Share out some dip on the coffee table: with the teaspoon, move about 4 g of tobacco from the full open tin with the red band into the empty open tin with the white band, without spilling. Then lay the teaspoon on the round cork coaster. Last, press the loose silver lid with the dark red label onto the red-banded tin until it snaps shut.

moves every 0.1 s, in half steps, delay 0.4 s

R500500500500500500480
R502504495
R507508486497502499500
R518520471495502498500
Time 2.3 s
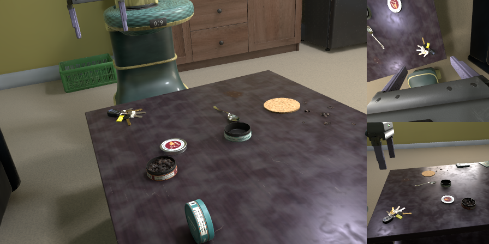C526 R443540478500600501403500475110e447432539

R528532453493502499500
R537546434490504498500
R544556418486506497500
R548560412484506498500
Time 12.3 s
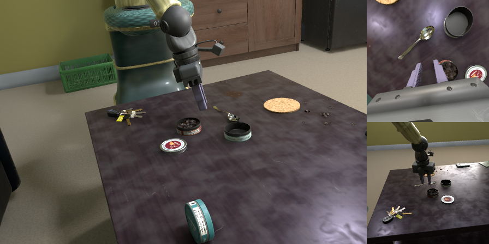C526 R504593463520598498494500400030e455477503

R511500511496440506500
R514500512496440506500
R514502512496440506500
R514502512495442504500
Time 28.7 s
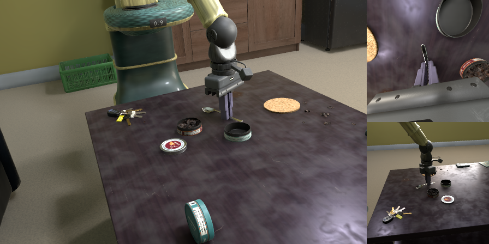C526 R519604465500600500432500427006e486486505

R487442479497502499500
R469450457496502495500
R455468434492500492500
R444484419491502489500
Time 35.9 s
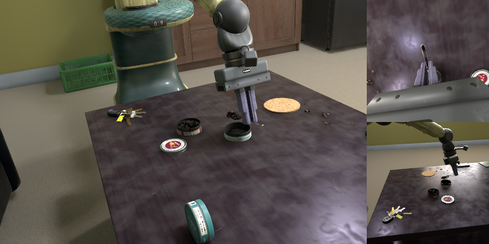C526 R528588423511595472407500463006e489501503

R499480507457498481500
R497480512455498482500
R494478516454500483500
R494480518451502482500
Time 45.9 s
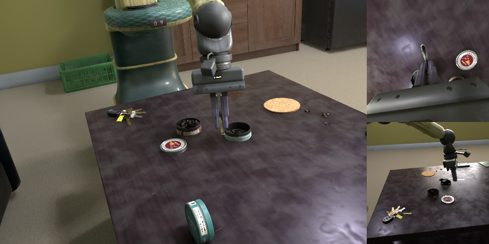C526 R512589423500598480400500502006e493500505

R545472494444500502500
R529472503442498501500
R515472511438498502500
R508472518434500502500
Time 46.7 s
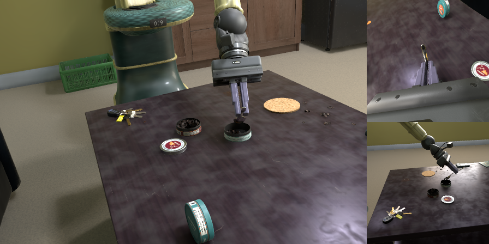C526 R524582422499572430400500502006e518490523

R501496528453500502500e517590540
R495500515474502500500e504552520
R501504506
R495500504
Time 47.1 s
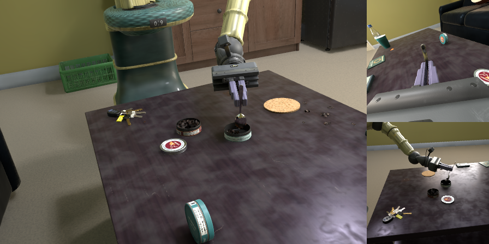C526 R525578430499521402400500501006e539512543

hold
R504500500
R506500499
R504498500
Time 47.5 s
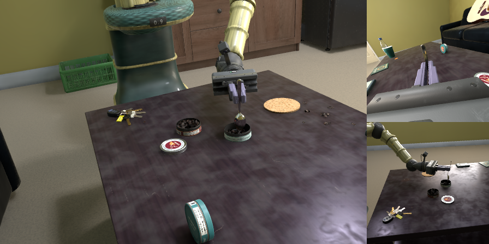C526 R524578432497505400400500503006e541525549

R503498501
R500500500
R495500498
hold
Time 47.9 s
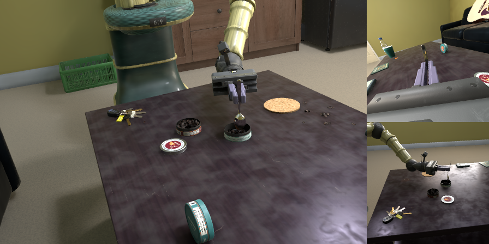C526 R524578432498505400400500502006e541524549

hold
hold
hold
R498498490513500501500
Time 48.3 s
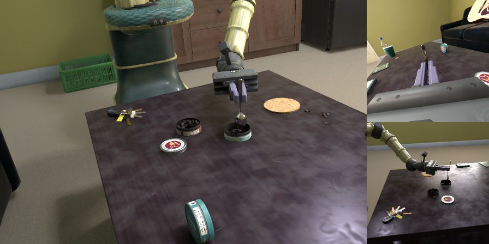C526 R524578432498505400400500502006e541524549

R500496478530500498500
R499498466551500498500
R499502461569500499500
R498502464573500497500
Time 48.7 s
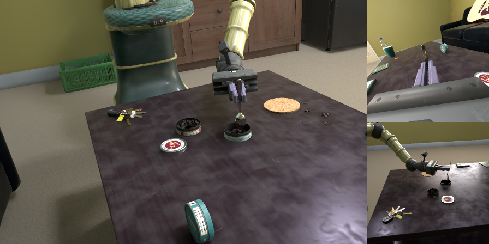C526 R524578432498505400400500502006e541524549

R500504470571498498500
R510508487565496499500
R524514511558492499500
R545518540550488500500
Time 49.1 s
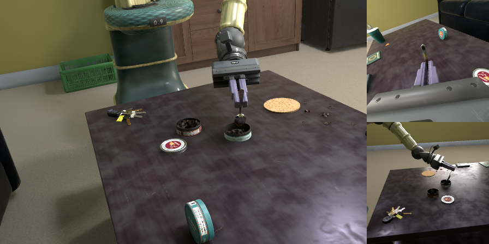C526 R524578425497539408400500503006e534503537

R560520564541484500500
R571524581535482500500
R572526587534482503500
R572526589533482506500
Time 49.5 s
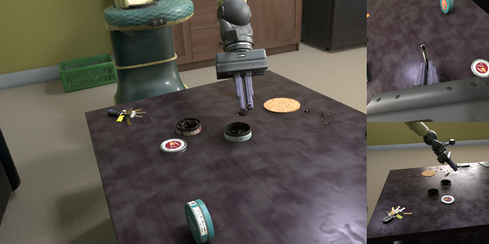C526 R528580424500580441400499499006e516487521

R573524591533482506500
R566524585530482505500
R560522581527484506500
R550520566522488506500
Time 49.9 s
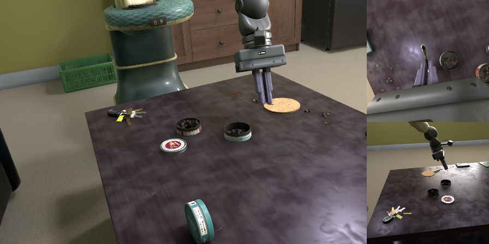C526 R541585439505592461401500487006e515485521

R540514553518490506500
R527510538514492503500
R519504524509496501500
R509502511504498500500
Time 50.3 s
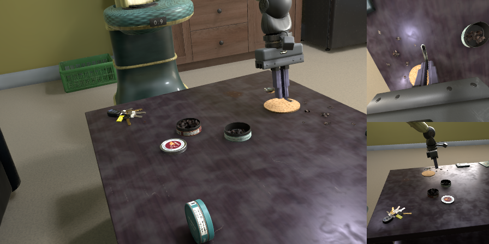C526 R557590460504599485404499473006e519488524

R502502506
hold
hold
R500500500
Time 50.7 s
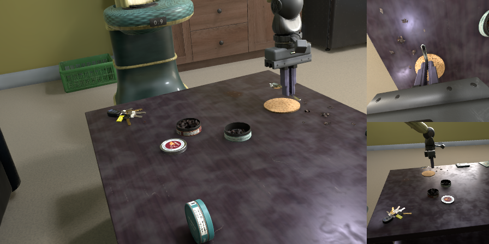C526 R562592467502600494405500468006e522492525

R500506500
R500514500
R500528500
R499536498
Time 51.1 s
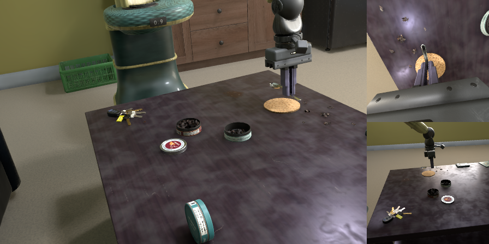C526 R562592467502600495405500468006e522493525

R499534498
R500524500
R500514500
R500508500500500500518
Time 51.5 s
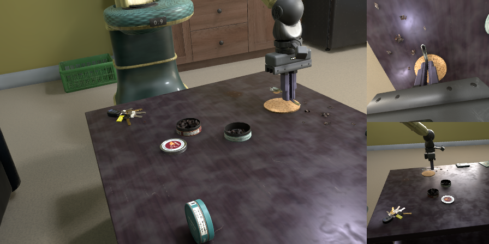C526 R562597467502600495405500468006e522495525

hold
hold
hold
hold
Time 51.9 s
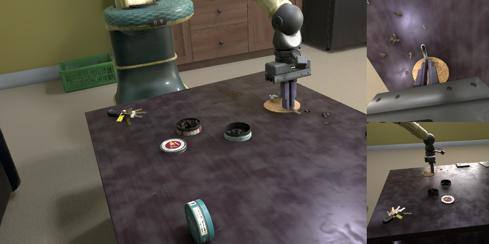C526 R562602467502600495405500468006e522500524

hold
hold
hold
hold
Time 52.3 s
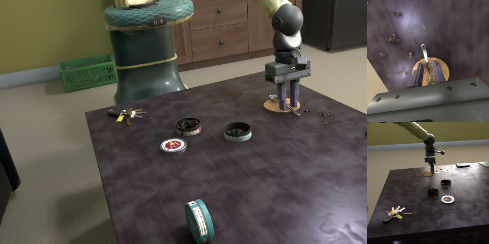C526 R562602467502600495405500468024e522501524

hold
hold
hold
R498484501
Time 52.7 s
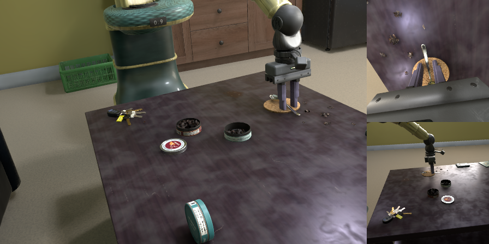C526 R562602467502600495405500468024e522501524

R496468500
R482454494
R461454486501502502540
R433470470501504502540
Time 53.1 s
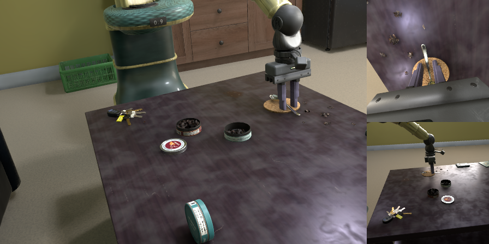C526 R562602467502600495405500468024e522501524

R408490457503506501540e455478471
R393500452503506501530e450486465
R393502452503506501500
R394500450503506501500
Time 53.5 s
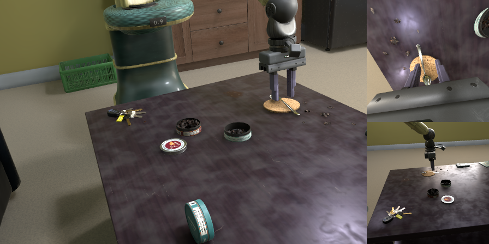C526 R556592465501600494405500469047e520492524

R391502448503506501500
R392502450503506501500
R392502450503508501500
R392502450
